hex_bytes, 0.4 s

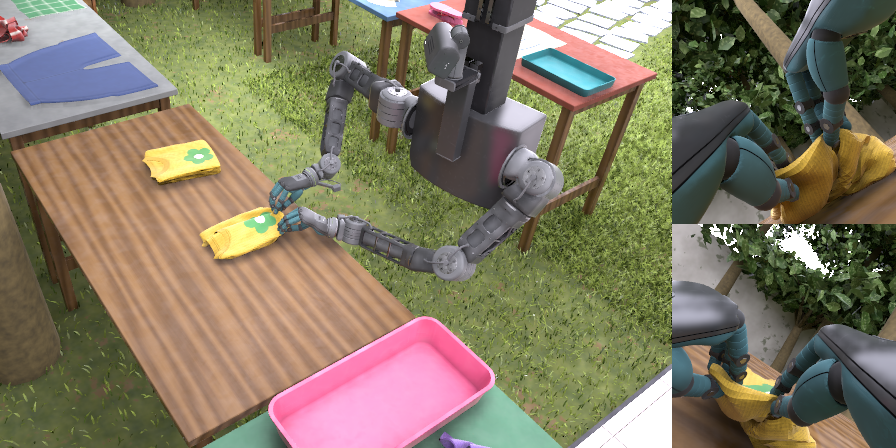R -105 1267 1603, -52 75 -42, -59 -66 -46, 0, tips 16 42 124, 22 55 127, 2 49 125, -13 47 122. L -85 1285 1543, -88 46 -5, 46 89 3, 2, tips 14 -35 125, 22 -52 126, 2 -51 127, -13 -47 122. Base. Camera 1335, 4 63 77, 100 -6 0

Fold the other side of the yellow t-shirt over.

800800800800800800FFF8008008008008008008008008008008008008047F17F9800800800FFF800800800800800800800800800800800800800800800
